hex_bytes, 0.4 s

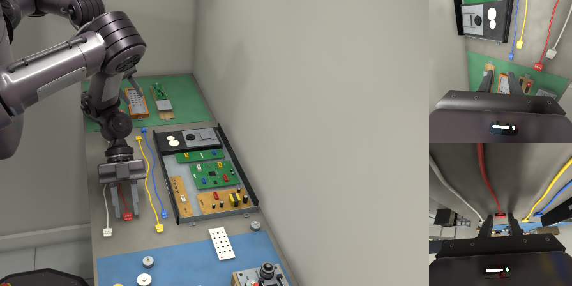R -156 758 735, 20 72 -67, 96 0 29, 33. L -193 659 1110, 48 87 13, -83 50 -26, 34. Base. Camera 774, 4 59 81, 100 -7 0

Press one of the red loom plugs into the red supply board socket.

7F87FE8008027EF7FEFFF800800800800800800B17800800800
